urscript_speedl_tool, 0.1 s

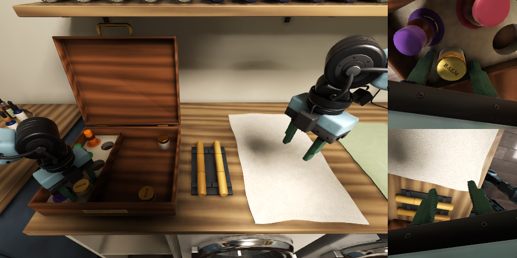R 258 307 274, 0 100 0, 43 0 -90, 50. L -332 458 249, 0 100 0, 56 0 83, 59. Base. Head 0 42. Camera 504, 0 67 74, 100 0 0

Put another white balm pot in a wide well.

speedl(in_tool([0.000, 0.000, 0.000, 0.00, 0.00, 0.00]), a=5) # right
rq_move(139) # right
speedl(in_tool([0.000, -0.001, -0.130, 0.00, 0.00, 0.00]), a=5) # left
rq_move(119) # left
set_base([0.000, 0.000, 0.00])
set_head([0.00, 0.00])
